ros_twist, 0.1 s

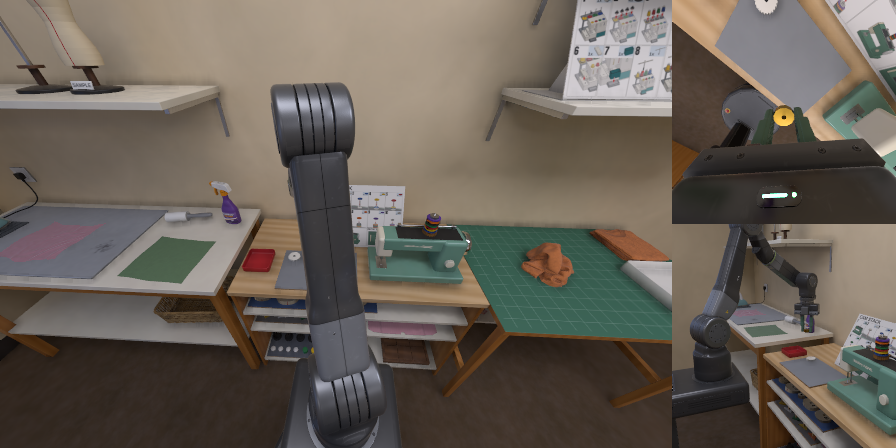R 519 88 236, 0 -1 -100, 74 -67 0, 28. Base. Camera -82 6 776, 79 5 -61, 7 -100 0

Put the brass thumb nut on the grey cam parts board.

twist: {linear: {x: -0.038, y: 0.136, z: -0.132}, angular: {x: 0.05, y: 0.00, z: -0.77}}
gripper: {position: 0.000}
cmd_vel: {linear: {x: 0.000, y: 0.000}, angular: {z: 0.00}}
